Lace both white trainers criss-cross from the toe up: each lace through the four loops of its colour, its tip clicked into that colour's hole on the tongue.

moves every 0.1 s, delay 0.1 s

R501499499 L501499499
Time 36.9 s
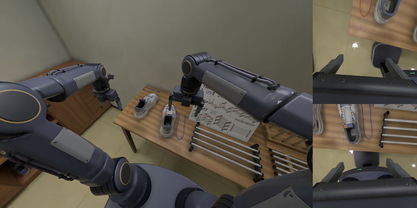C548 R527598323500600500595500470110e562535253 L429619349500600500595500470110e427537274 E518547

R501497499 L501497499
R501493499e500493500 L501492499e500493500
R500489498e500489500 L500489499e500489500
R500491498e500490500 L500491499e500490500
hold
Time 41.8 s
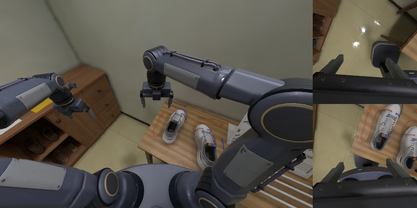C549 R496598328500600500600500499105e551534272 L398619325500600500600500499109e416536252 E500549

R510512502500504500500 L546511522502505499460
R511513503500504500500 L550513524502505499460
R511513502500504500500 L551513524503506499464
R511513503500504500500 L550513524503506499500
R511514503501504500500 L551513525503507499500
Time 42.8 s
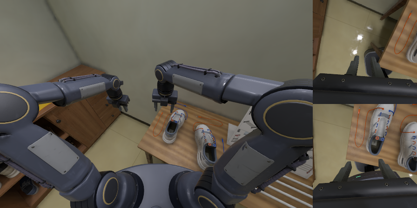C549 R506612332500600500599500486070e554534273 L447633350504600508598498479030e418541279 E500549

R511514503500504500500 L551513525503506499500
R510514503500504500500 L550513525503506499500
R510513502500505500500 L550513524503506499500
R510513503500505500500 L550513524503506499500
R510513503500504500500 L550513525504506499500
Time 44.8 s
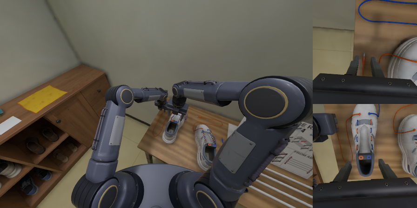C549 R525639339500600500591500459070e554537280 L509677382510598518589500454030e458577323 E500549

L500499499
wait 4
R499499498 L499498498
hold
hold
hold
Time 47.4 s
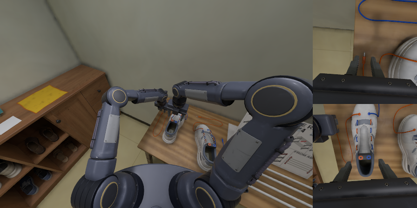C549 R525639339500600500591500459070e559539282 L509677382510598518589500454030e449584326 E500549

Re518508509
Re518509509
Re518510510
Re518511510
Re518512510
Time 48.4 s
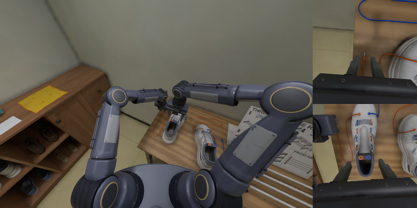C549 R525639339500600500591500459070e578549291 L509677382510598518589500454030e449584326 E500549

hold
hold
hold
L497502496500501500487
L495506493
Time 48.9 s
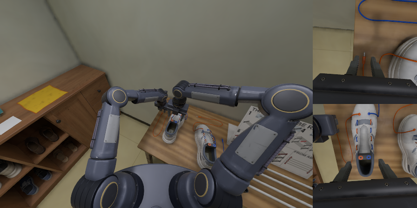C549 R525639339500600500591500459070e583554293 L509677382510598518589500454030e449584326 E500549

L494510491500502500500
L494512490
L496512493500501500500
L497510497
L499507499
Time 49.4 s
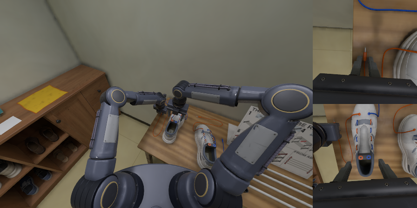C549 R525639339500600500591500459070e583554293 L507683378510598518588500452017e448584327 E500549

L499504499
L500502499
L500502499500500500483
hold
hold
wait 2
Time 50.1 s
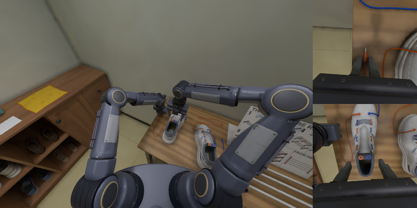C549 R525639339500600500591500459070e583554294 L507684378510598518588500452016e448585327 E500549

hold
L500499499
L501492501
L501480502
L501465503501501499500
L498454502503502498500e486480491
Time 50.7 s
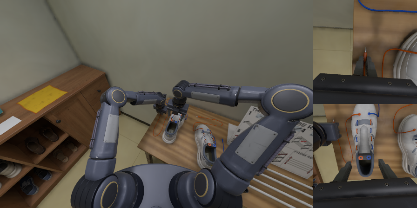C549 R525639339500600500591500459070e583554293 L507681379510598518588500452008e448583326 E500549

L495449500504502496500
R499502499500501500500 L491444498505503496500
R499507500500502500500 L490444496506504495500
R499514500500503500500 L490443495506504495500
R499520500500503500500e501509512 L489443495506503495500
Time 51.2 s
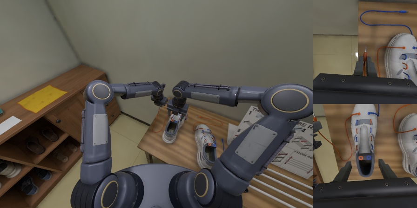C549 R525640339500600500591500458070e583554294 L504655379517595525585498447008e438569318 E500549

R499522500501502500500e501510513 L490442495507503495500
R500522499e500510512 L490444496507503496500
R500519499500501500500 L490443495507504496500
R500514499 L489442495507504495500e479485477
R500508499500500500460 L489442495507503495500
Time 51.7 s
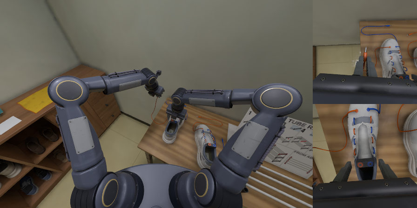C549 R525651340500600500589500455070e583559299 L499626377526590535582498442008e426556305 E500549

R500504499500500500460 L489442495507503496500
R498500497500500500460 L490443495507503496500
R496499494500499500460 L490446496506503496500
R492499490501499500460 L492456497505502496500
R488499486501498500490 L494467497504502497500
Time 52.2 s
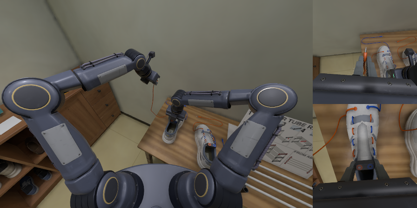C549 R525654339500600500589500455045e583559300 L494597375535583544578499438008e418548293 E500549

R485499483500498500490 L496481497
R485499482500498500490 L498492498
R487499485500498500490 L500497499501500500500
R491499488
R494499492500499499523
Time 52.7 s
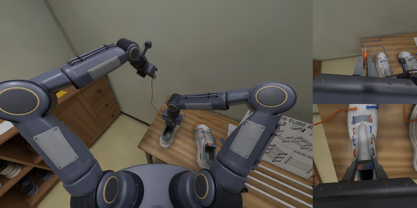C549 R518654332500600500591500458043e580557300 L492587374538580546577500436008e417547289 E500549

hold
R499499498
hold
hold
hold
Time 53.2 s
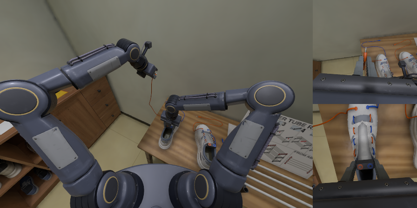C549 R517654330500600500591499458053e578557301 L492587374538580546577500436008e417547289 E500549

hold
hold
R500496499
R500490499
R500481499e504495492
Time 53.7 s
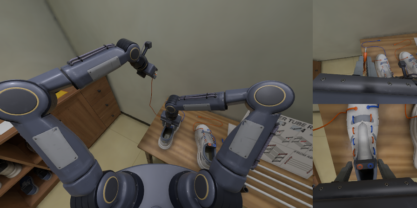C549 R517653330501600500591499459066e578557301 L492587374538580546577500436008e417547289 E500549

R500473499e505493488
R500471499
R500477499
R500485499
hold
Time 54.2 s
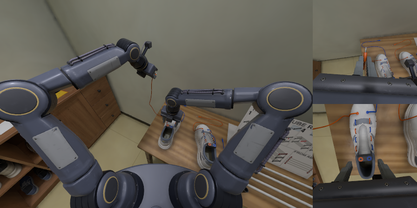C549 R517642330501600500591499459066e580553295 L492587374538580546577500436008e417547289 E500549

hold
hold
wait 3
R501500499
hold
hold
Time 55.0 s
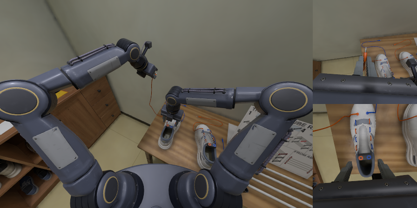C549 R517640330501600500591499459066e580552294 L492587374538580546577500436008e417547289 E500549

hold
R500499499500500500460 L502507500499501502500
R500499499500500500460 L504518501498503504500
R500499500500500500460 L508533503496506506500e506513523
L511545504494509508500e509518531
L513551505494510510500e514521534
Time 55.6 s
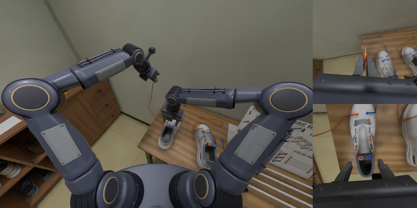C549 R517640330501600500591499458059e580552294 L495597376536584540573502432008e419549294 E500549

R500500498500500500461 L514554505493511510500
R500500498 L515556505493511510500
R500499499 L514556506493511509500
R503499500500498501500 L514556505492512509500
R507500501500494503500 L513554505492512509500
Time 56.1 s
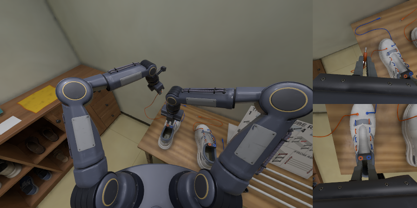C549 R517640330501600500591499459013e580552294 L502626379526594522557504418008e428561311 E500549

R512501502501489504500 L513548502493513508500
R517501503501485505500 L514541499495514508500
R519501503501483506500 L514528495497516507500
R521502504501482507500e524508489 L515519492499518506500e518517511
R521502504502481507500e524510490 L515512489500518505500e516513508
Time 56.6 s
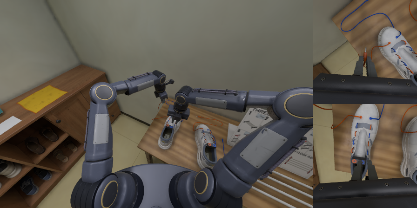C549 R525641332492600500598508481013e587553289 L509647379516598507533501406008e441575323 E500549

R521502504502481506500 L514510488500518505500
R521502504503481506500 L514509488500519506500
R521502505503482507500 L514508488499519505500
R521502505503482507500 L514508487499519505500
R521501504504482506500 L513508488499519505500
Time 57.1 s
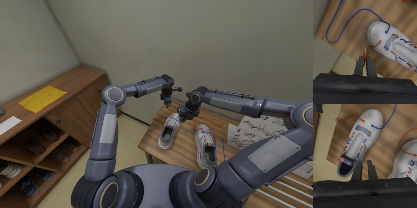C549 R536642334479598499597520514013e598558282 L517653373508600502500502400008e449581325 E500549

R521501504505481506500e522518490 L511508488498519505500
R521501504505481507500 L508506489496519506500
R520502504505482507500 L505504490495518507500
R520502504506482506500 L502502491495517508500
R520501504506482506500 L500501491494516508500
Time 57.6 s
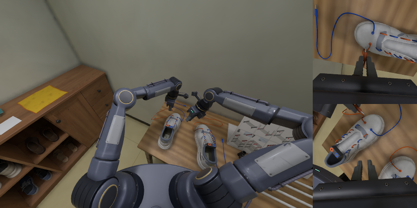C549 R547643337468595499584529546013e609567277 L522656368497600495467494406008e459585326 E500549

R520501505507482506500 L500501490493517508500
R517505504506485506500 L500501491492516508500
R513511503505488505500 L500501490492516507500
R506519503503492503500e511523504 L502503490493514506500
R499526503502495501500e508522509 L505506489494512505500
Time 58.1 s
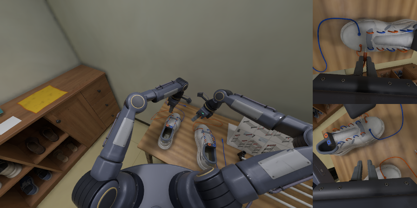C549 R556647340458591499565531570013e617577273 L522657364480597485443476421008e471591325 E500549

R494529502e504519512 L508509489496507503500
R493529501 L509511488498503501500
R494522501 L506510491
R496514501 L503506494
R497506500 L501503497
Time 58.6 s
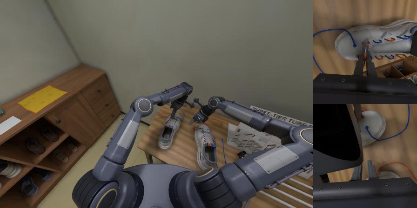C549 R554660341458591498563530572013e619586278 L526662359475595482438470428008e478595323 E500549

R499502499
hold
hold
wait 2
R498498499
R498497499
